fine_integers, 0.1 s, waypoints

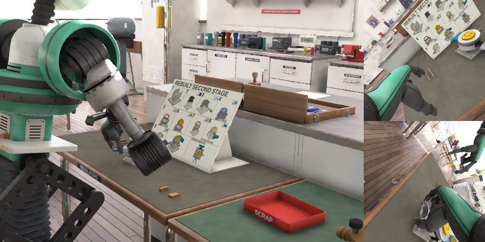R 359 104 69, 32 -5 -95, 11 99 -1, 30, tips 15 16 124, 15 76 125, 7 45 63, -10 43 56, -22 41 51. L 400 361 162, 0 1 -100, -97 26 0, 92, tips 15 7 124, 24 -101 125, 6 -100 125, -10 -40 66, -21 -39 60. Base. Camera -546 -1234 545, 65 72 -23, 74 -67 1
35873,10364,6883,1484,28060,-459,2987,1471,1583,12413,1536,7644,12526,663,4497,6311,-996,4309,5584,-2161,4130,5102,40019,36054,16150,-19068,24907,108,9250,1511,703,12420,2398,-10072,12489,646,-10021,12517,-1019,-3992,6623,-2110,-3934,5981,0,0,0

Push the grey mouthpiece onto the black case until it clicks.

36553,10298,6821,1543,28021,-413,1527,1671,4202,11806,1859,5014,11896,664,4505,6312,-1009,4338,5560,-2122,4129,5104,40025,36041,16151,-19068,24907,112,9311,1500,703,12418,2403,-10076,12487,650,-10039,12517,-1031,-4003,6611,-2076,-3928,6001,-34,-58,-9
